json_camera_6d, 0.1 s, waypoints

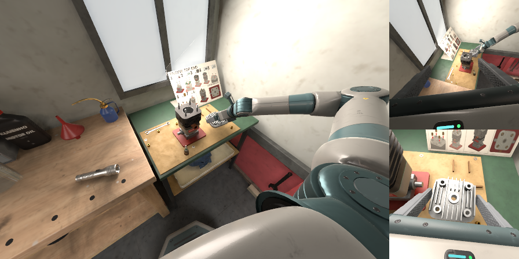R 139 -72 811, -30 10 95, 89 -34 32, 118. L -363 -173 151, 45 -17 88, 85 40 -36, 128. Base. Head -24 47. Camera 643, 0 -68 -73
{"right": {"position": [0.139, -0.072, 0.811], "rotation": [-0.350, -0.937, -0.015, 0.886, -0.337, 0.318], "gripper": 0.118}, "left": {"position": [-0.363, -0.173, 0.151], "rotation": [0.286, -0.903, -0.321, 0.846, 0.396, -0.358], "gripper": 0.128}, "base": [0.000, 0.000, 0.000], "head": [-0.427, 0.817]}

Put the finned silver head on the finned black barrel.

{"right": {"position": [0.132, -0.106, 0.773], "rotation": [-0.349, -0.937, -0.012, 0.889, -0.335, 0.312], "gripper": 0.100}, "left": {"position": [-0.364, -0.173, 0.152], "rotation": [0.286, -0.902, -0.323, 0.845, 0.396, -0.358], "gripper": 0.128}, "base": [0.000, 0.000, -0.001], "head": [-0.427, 0.816]}
